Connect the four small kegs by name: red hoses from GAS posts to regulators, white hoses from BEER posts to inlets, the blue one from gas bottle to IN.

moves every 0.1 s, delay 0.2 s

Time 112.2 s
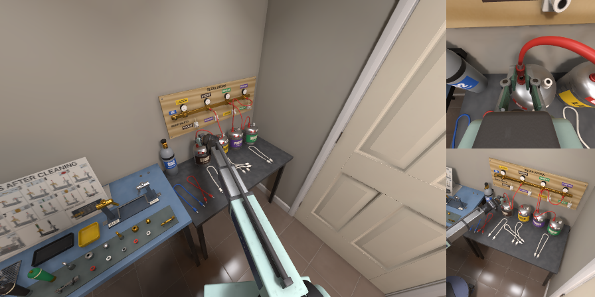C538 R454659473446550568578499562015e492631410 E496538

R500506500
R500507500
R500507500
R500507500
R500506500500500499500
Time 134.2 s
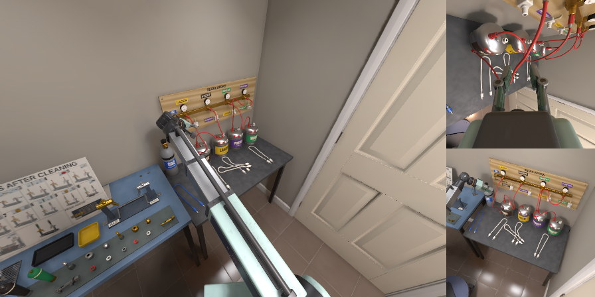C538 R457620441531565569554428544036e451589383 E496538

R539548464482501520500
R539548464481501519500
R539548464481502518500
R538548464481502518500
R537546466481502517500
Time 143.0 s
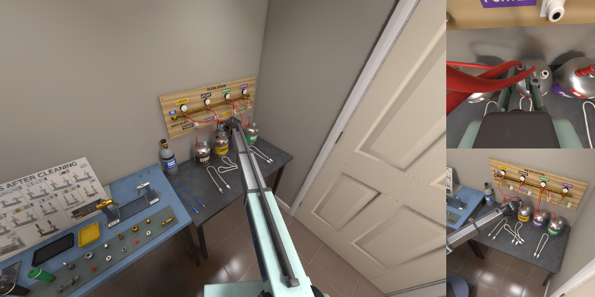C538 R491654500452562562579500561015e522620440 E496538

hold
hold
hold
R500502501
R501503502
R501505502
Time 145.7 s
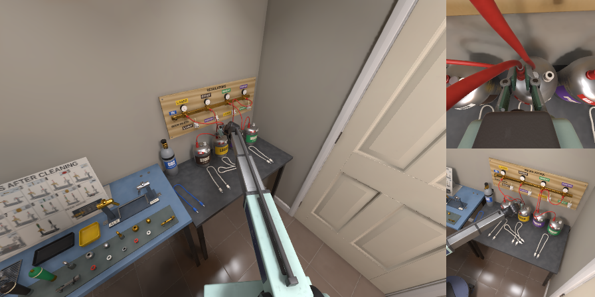C538 R490663503451561562578499562015e520629444 E496538

R499524502
R500504503499500500500
hold
hold
hold
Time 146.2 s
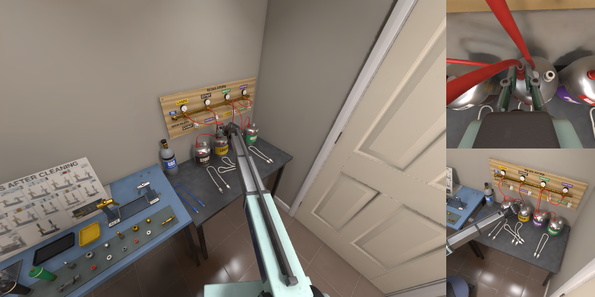C538 R490664503451561563578499562015e521630444 E496538

hold
hold
R500501502500500500500
R500499500
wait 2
R500499500500500500521
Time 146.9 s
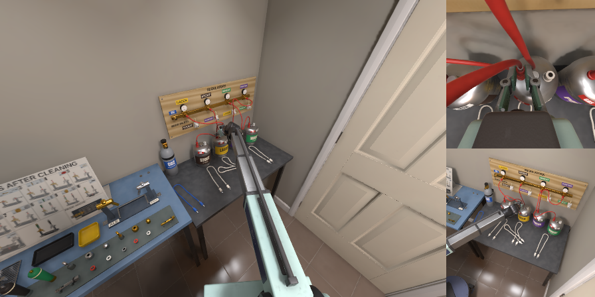C538 R490664502451561563578498562015e521629442 E496538

hold
hold
R500502501
hold
hold
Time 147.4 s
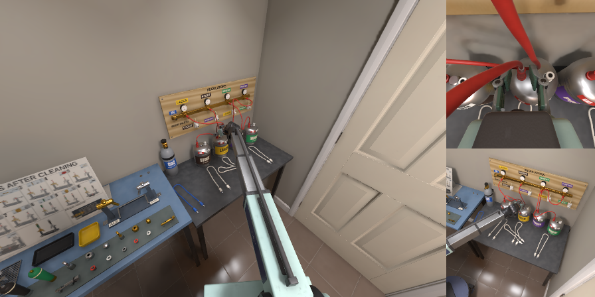C538 R490663502451561563578498562036e521629442 E496538

R502503499
R504503496
R510503489
R517504480
R525505469497502501500
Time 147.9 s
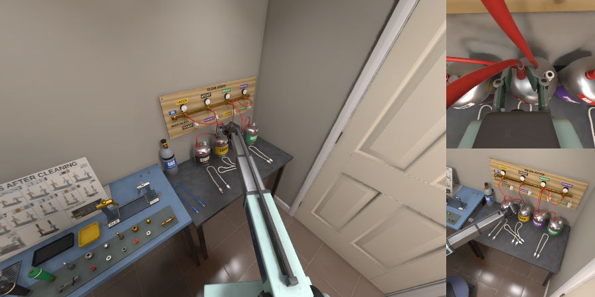C538 R490663502451561563578498562035e521629441 E496538

R532506460494505502500
R535506454488510504500
R536505452482516506500
R536505453477522507500
R535504455473527508500
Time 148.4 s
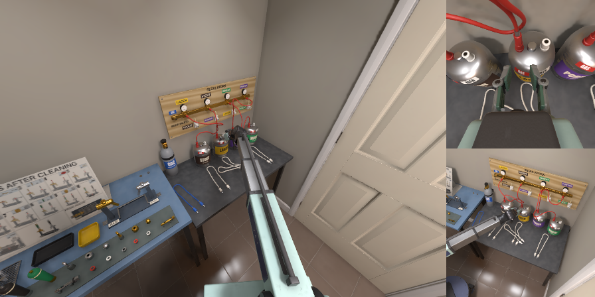C538 R502665486454565561583506556037e530629428 E496538

R534504457471531508500
R534504458471534508500
R535505464472536506492
R537506473473538504500
R539509487475539503500
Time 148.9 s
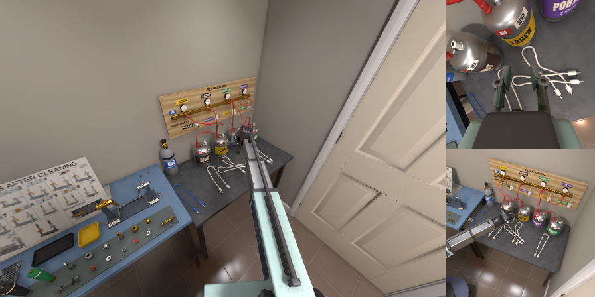C538 R518667466469582548595531508037e536622415 E496538

R542513500476540501500
R544515512478541500500
R546517520480542498500
R547517524482543496500
R547517525483543494500
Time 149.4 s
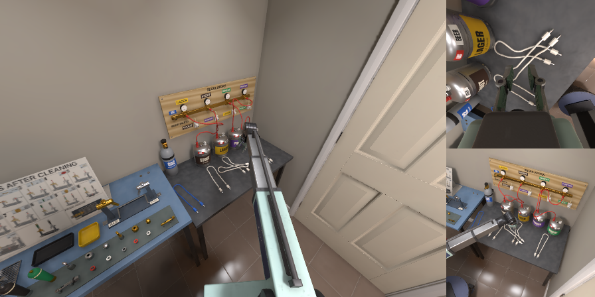C538 R536671464489596527578526442029e542619421 E496538

R547518526485543492500
R547518526487543490500
R547518525489543488500
R547517525491543486500
R547518525493543484500
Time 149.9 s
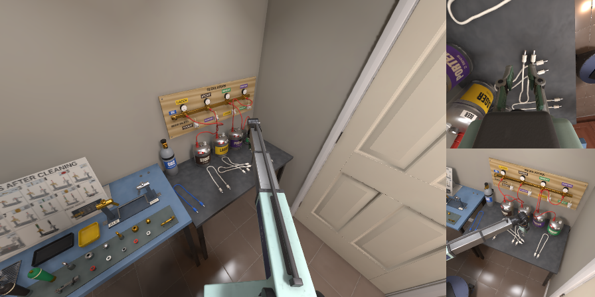C538 R557679475510599504526501403029e550623445 E496538

R547518525495542483500
R547518525496542481500
R547519524498541479500
R544520522498537479500
R541523517498532480500
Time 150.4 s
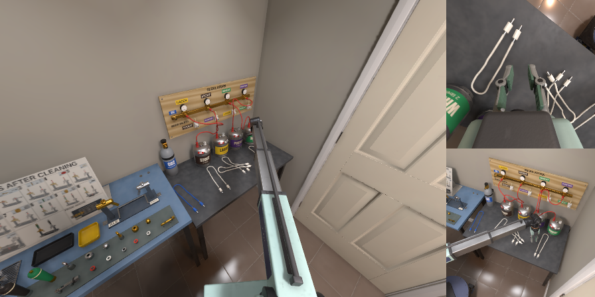C538 R578687486529594481461494408029e559633469 E496538

R534525510497525484500
R525526503497518489500
R516522498497511494500
R510517496497506497500
R506511497
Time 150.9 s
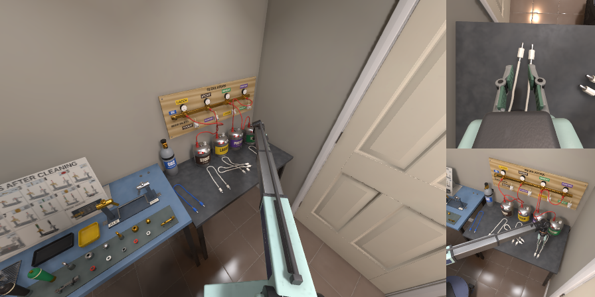C538 R594698491540584463427505432029e568647487 E496538

hold
hold
hold
hold
R502504498498500500500
R505508496497500501500
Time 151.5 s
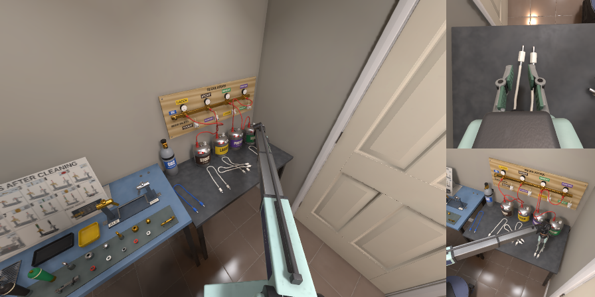C538 R596701490540582460424505435029e570653489 E496538

R509514494496500501500
R511517493496500501500
R511518492496500500500
R509517493497500500500
R506512494
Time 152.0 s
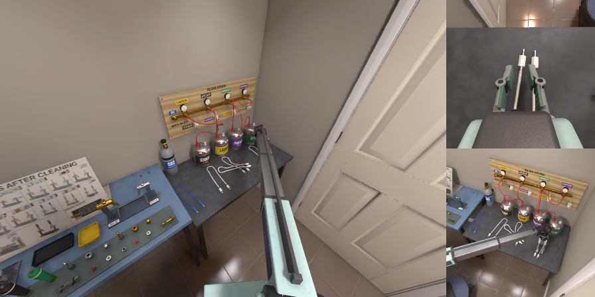C538 R599706488539581456424501435029e573657489 E496538

R504508496
hold
R501502499
R500501499
R500501498
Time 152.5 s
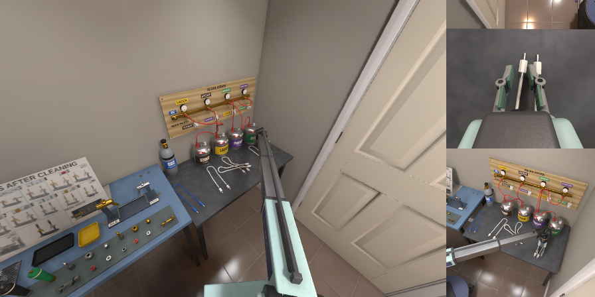C538 R601711486539580454424500435029e575662488 E496538

R500502497
R500503497
R501505496
R502506496
R502506496500500500472
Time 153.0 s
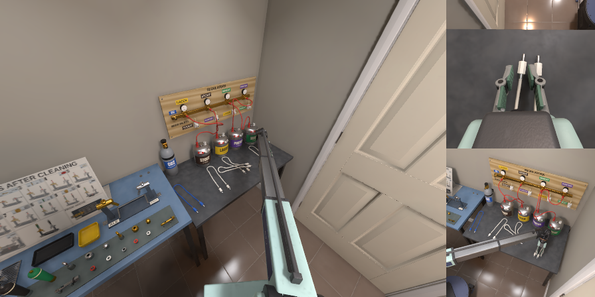C538 R601711485539580454424500435028e575663487 E496538

hold
hold
hold
hold
hold
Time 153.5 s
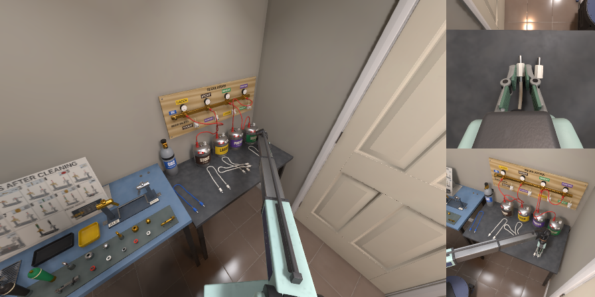C538 R602713484539580454424500435015e576664486 E496538

R500499501
R500496501
R499491502
R498486502
R498482502
R498481503
R498482502
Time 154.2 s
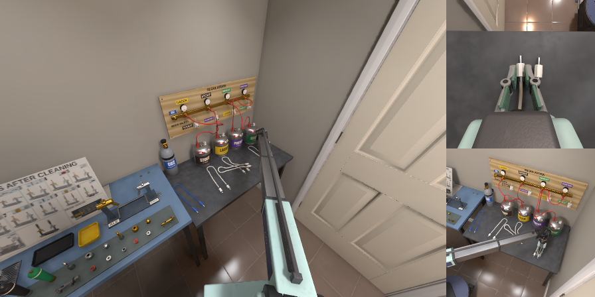C538 R601710485539580454424500435015e576662486 E496538

R498487502
R498491501
hold
hold
hold
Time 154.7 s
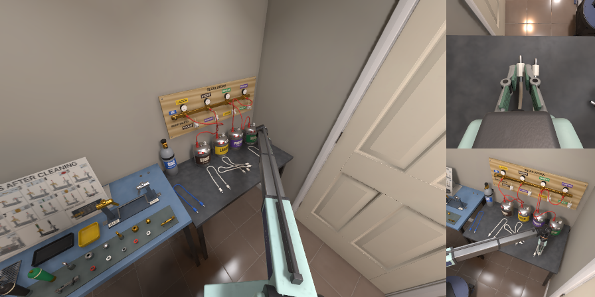C538 R600704485539580454424500435015e575656487 E496538

hold
R499495502500497501500
R498488503501493503500
R495476506501485504500
R492465508502478505500
R489454512502470506500
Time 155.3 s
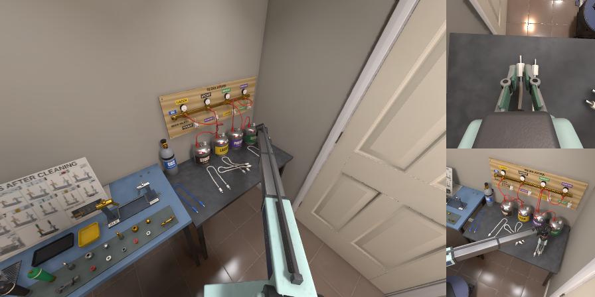C538 R600701486540581456428499431015e574654487 E496538

R487445514501465506500
R487441515501462505500
R486439515500461503500
R485437516500461501500
R484435517499460499500
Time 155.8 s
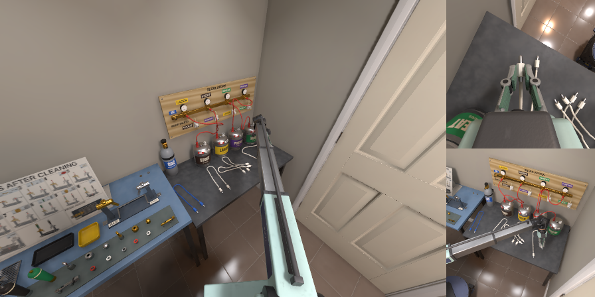C538 R595679492549585480468496405015e566633479 E496538

R484431519499460497500
R483429520499460495500
R482428521499461493500
R481428521498461491500
R482428521498462489500
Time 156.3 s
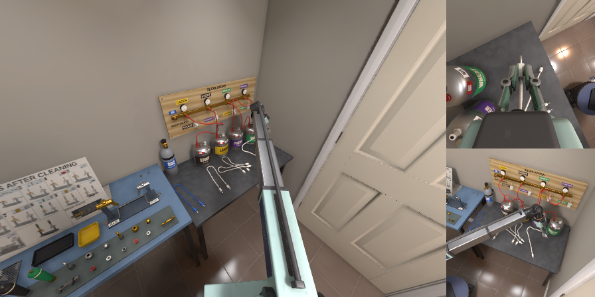C538 R588649500554583511528494404015e556607470 E496538

R483428520498462486500
R484433519498463484500
R486440516498464482500
R489453511499465481500
R493465506499466479500
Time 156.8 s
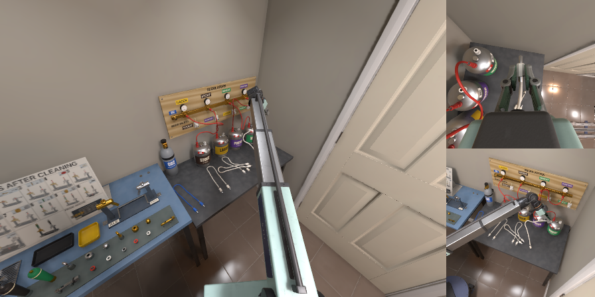C538 R580618509555573540574480435015e549584462 E496538

R497480501499467477500
R500490498500469475500
R501495495500470474500
R501496494501471472500
R501497494501473471500
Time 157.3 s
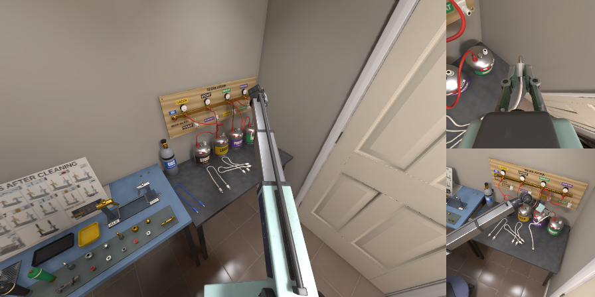C538 R578606511550556566585452478015e548579450 E496538

R501497495502475470500
R502497495503477468500
R502497495503478467500
R502498495504480466500
R501499497505482467500
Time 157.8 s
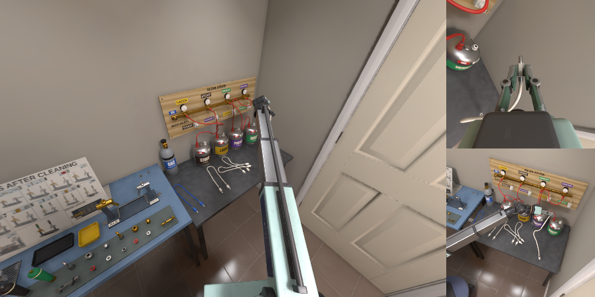C538 R578604508540533585557418505015e554589437 E496538

R501504504505485470500
R502511513504488475500
R501522528503492482500
R501531540502495489500
R500539550
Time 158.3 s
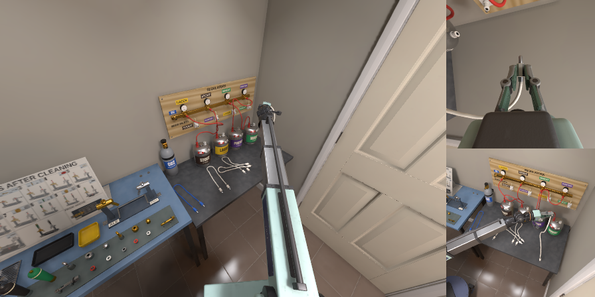C538 R579606510528512595513401508015e560602431 E496538

R501544554
R500545556
R500546557
R499543556
R497539554
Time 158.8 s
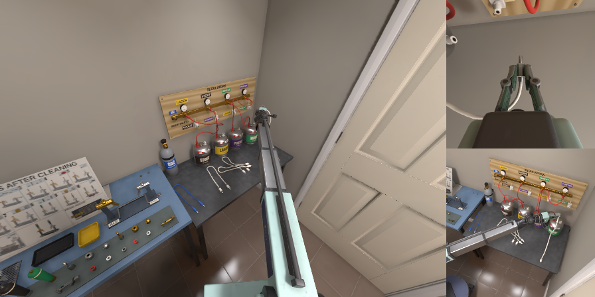C538 R579624532526509596507400507015e562618450 E496538

R493532548
R489523543
R486514534
R486506526
R488501517
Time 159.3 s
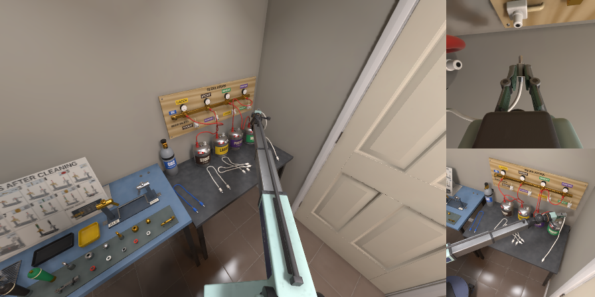C538 R577638555526509596507400507015e561633473 E496538

R491500511
hold
R498500502
hold
hold
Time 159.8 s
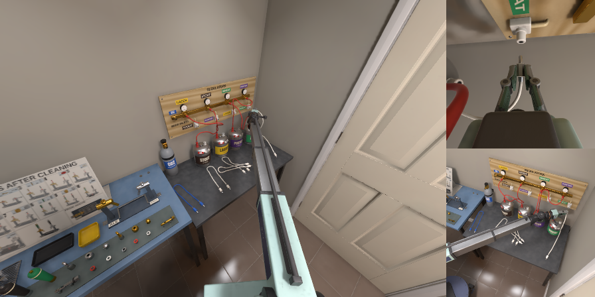C538 R573639561526509596507401507015e557634481 E496538

R499499501
R498498503
R497498504
R496499505
R496500505
R496500506
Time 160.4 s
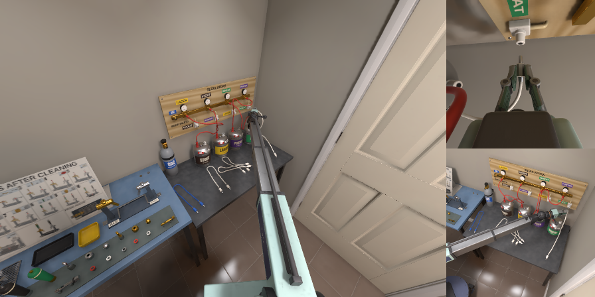C538 R572639562526509596507401507015e556634482 E496538

R496500506
R496500506
R496500505
R496500505
R496500505
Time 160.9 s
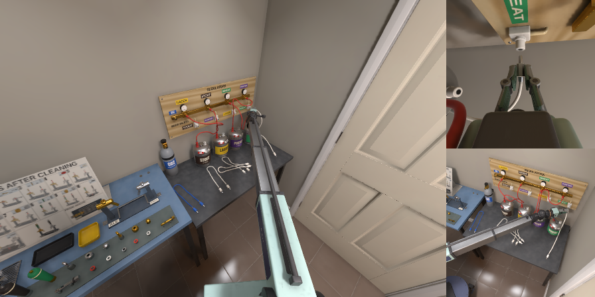C538 R570639564526509596507401507015e554634485 E496538

R495500506
R495500506
R495500506
R496500505
R495500505
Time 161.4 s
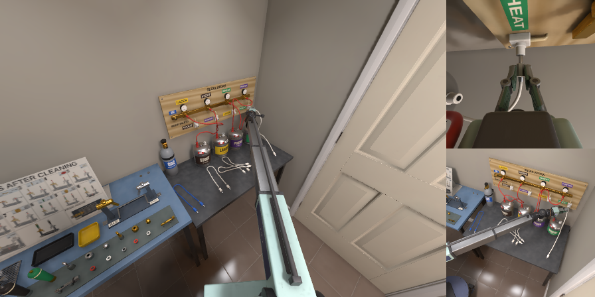C538 R568639567526509596507401507015e553634487 E496538

R494500506500499500500
R494501507
R493501508
R493501507500498499500
R492502508
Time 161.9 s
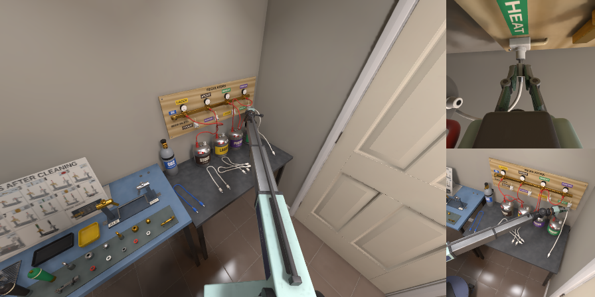C538 R567639569526509596507401507015e551634489 E496538

R492502509
R490502510
R489503511501498500500
R489503512501497500500
R489503511
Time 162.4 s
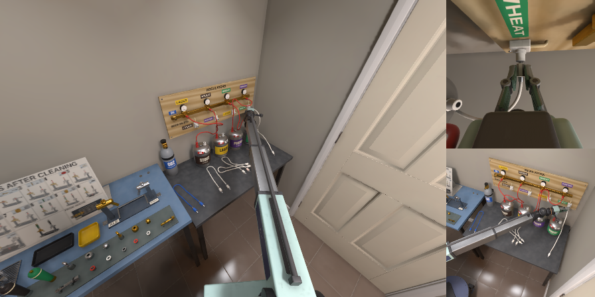C538 R566639570526509596506400508015e550634490 E496538

R488503512
R486504513
R486504513500496500500
hold
R486504513
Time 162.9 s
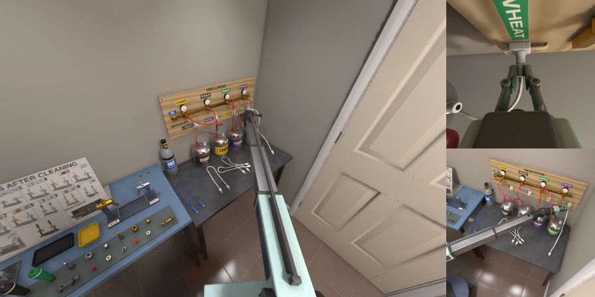C538 R565639571526508596506400507015e549635491 E496538

hold
hold
R492502506500497500500
R498500499500499500500
R499500498
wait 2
R498500498
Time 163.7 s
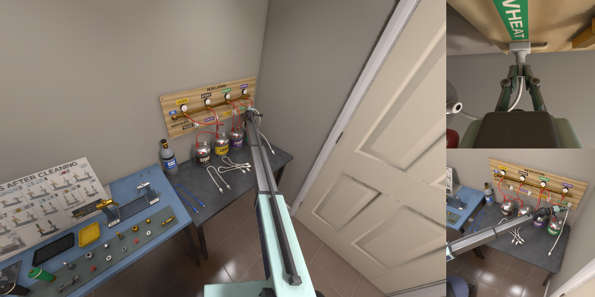C538 R567639570526508596506400507015e551634490 E496538

R500500498499499500500
hold
R501500498500500500500
hold
hold
hold
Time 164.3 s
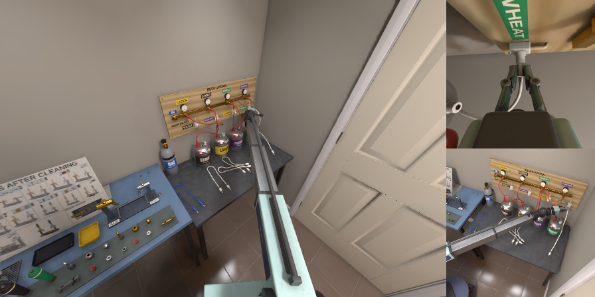C538 R567639570525509596506400507015e551634490 E496538

R500500500500500500500
hold
hold
hold
R500500500
hold
hold
hold
R500500500500500500521
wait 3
R500500500
hold
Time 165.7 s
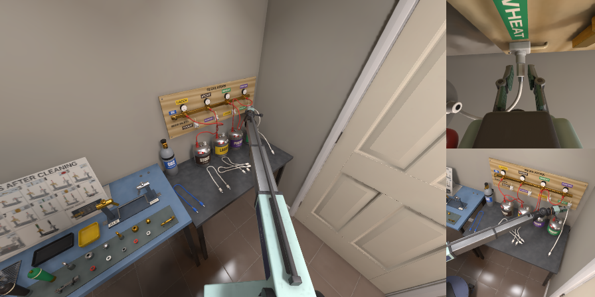C538 R566639570525508596507400507036e551634490 E496538

hold
R500500497
R500499492500501500500
R502499483
R504498474
R510497464
R517493455
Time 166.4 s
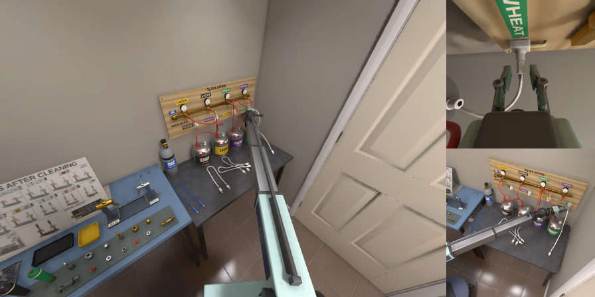C538 R566639567526509596507400507036e551634487 E496538

R520487448
R521478445
R516469444
R511461444
R506455444
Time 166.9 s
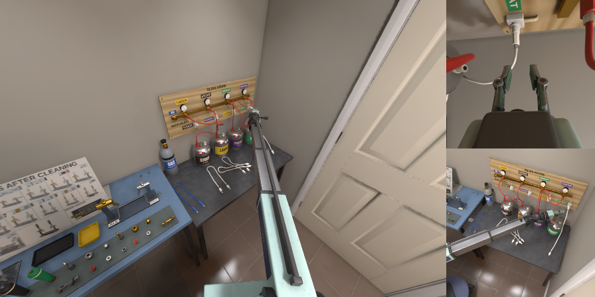C538 R573635548526508596507400507036e557630468 E496538

R505452445
R504455446499500501500
R505460448498501502500
R507476454496502505500
R509495461494504509500
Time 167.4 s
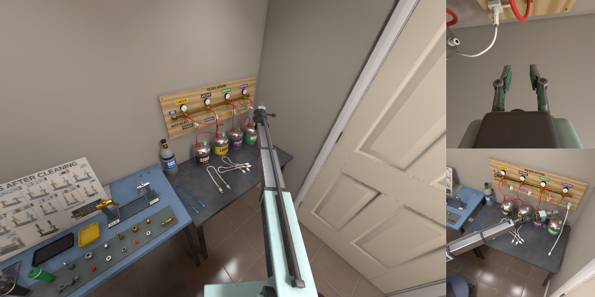C538 R576616523526509596507401507036e560613443 E496538

R513521471490506514500
R516541478487508519500
R519556484484511522500
R521564486483513523500
R521567487483514523500
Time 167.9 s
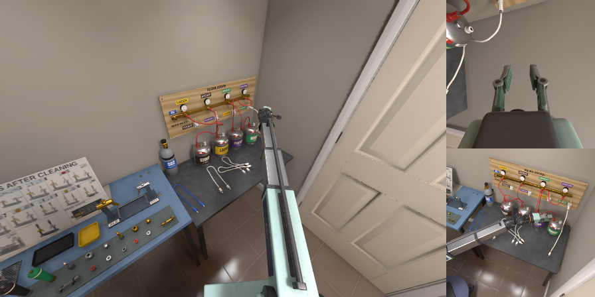C538 R581616506529524593523404517036e562606429 E496538

R521568488483516523500
R520568488483517522500
R520568488483518521500
R521568488483519519500
R522567488483521518500
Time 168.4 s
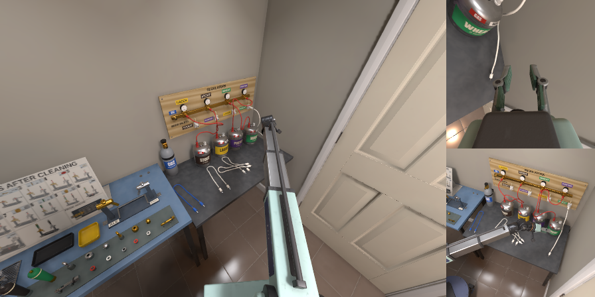C538 R590645501534557575560425530036e568615433 E496538

R520566489484520516500
R519564492486518514500
R516557495489514511500
R513548499492511507500
R509535501495506504500
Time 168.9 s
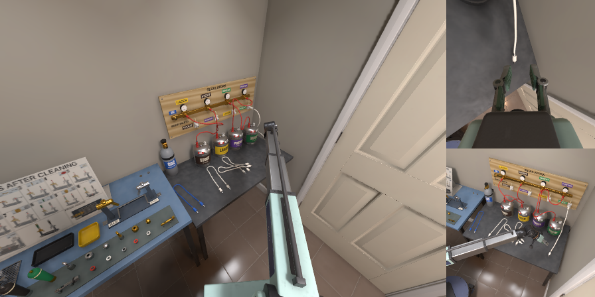C538 R599675496533581548584452523036e576629443 E496538

R505523502
R503513502499501501500
hold
hold
hold
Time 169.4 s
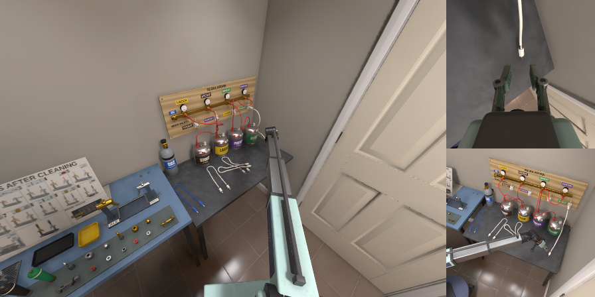C538 R603690496532587539590459518036e580640449 E496538

R501503501
R503507504499499500500
R506514508497498501500
R509520511496498502500
R512527514495498502500
R513532516495498503500
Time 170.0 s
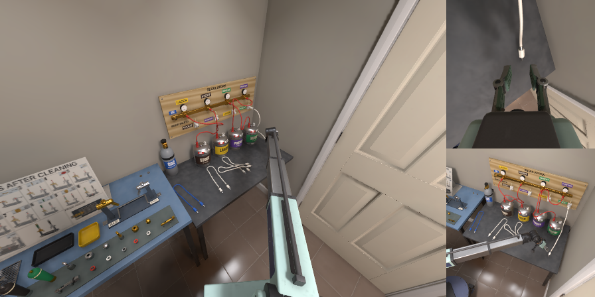C538 R604693497531587538590460519036e582642451 E496538

R513532516495498503500
R512529514496498502500
R509524510
R506520507
R504513505
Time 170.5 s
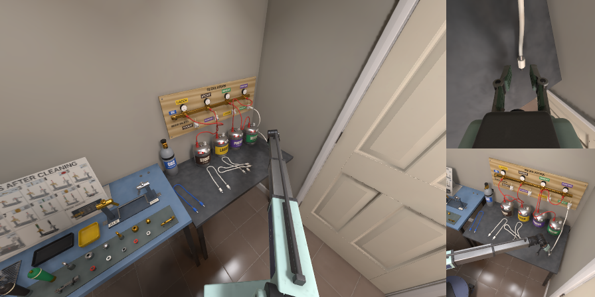C538 R610705504527591532590465524036e589651461 E496538

R502508503
R501504502
hold
R500500500500500500464
R500500500
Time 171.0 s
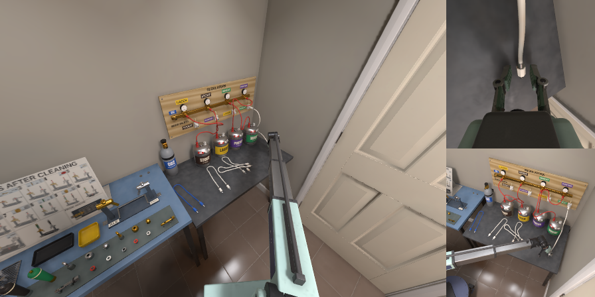C538 R611711506526591532590465525036e591657464 E496538

hold
hold
hold
hold
R500500500
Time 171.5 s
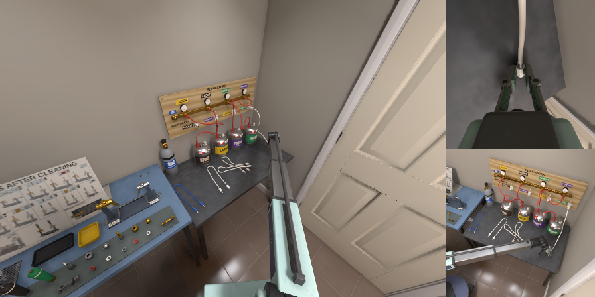C538 R611711506526591532590465525015e591657464 E496538

R500498500
R500494499
R499488499
R499483498
R498480498
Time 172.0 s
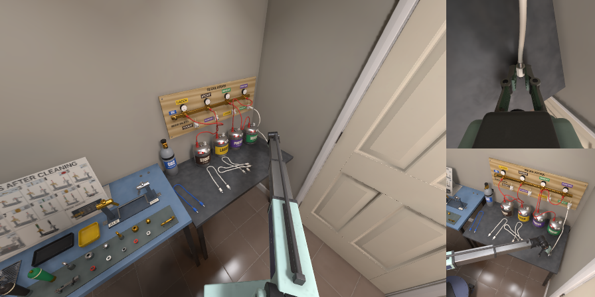C538 R611711506526591532590465525015e591656464 E496538

R498480498
R499483499
R499488499
hold
hold
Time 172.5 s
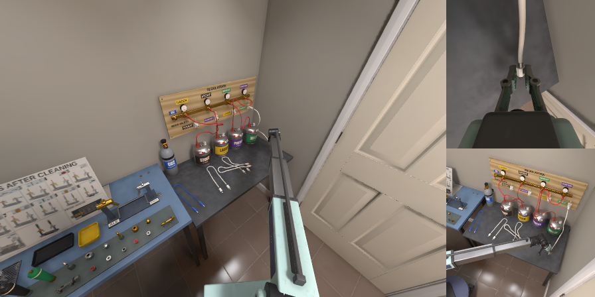C538 R611703505526591532590465525015e590649463 E496538

hold
hold
R498496504502499502500
R495490508505498503500
R489481515509496506500
R483473522513495509500
